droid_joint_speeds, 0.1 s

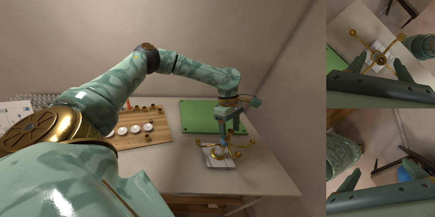R joints -2 8 25 113 139 139 72, 304 -399 772, 0 0 -100, 58 -82 0, 110. L joints 106 36 -111 87 141 -71 141, 520 121 1000, -7 -43 -90, -99 15 1, 72. Torso joints 345. Base. Head 50 41. Camera 117 65 1389, 48 58 -66, 77 -64 0

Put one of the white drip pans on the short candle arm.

[-0.01, 0.00, 0.00, 0.01, 0.00, 0.00, 0.00, 0.00, 0.11, 0.05, 0.02, 0.04, 0.09, -0.11, 0.05, 0.35, 0.000, 0.000, 0.000, 0.00, 0.00, 0.00]
